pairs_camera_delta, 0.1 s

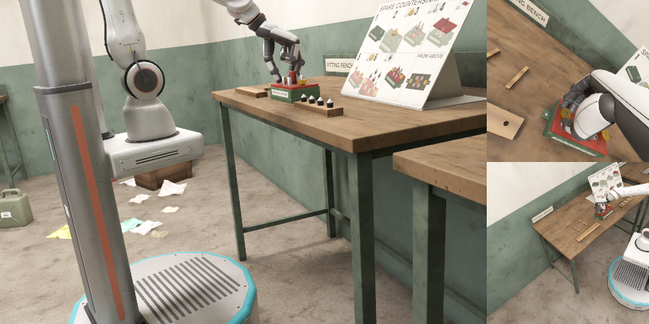R 140 -295 1420, 12 95 28, 97 -17 19, 18, tips 16 47 175, 34 86 177, 8 86 177, -14 61 80, -31 60 72. Base. Camera 1058, -11 -95 -28

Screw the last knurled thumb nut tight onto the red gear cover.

position x=+1 y=+1 z=-2 rotation rx=+0.6 ry=+8.7 rz=+2.2 grip=-16 thumb thumb_x=+11 thumb_y=+31 thumb_z=-11 index index_x=-3 index_y=-15 index_z=-6 middle middle_x=+0 middle_y=-17 middle_z=-8 ring ring_x=+0 ring_y=+0 ring_z=+0 little little_x=+1 little_y=+0 little_z=+0
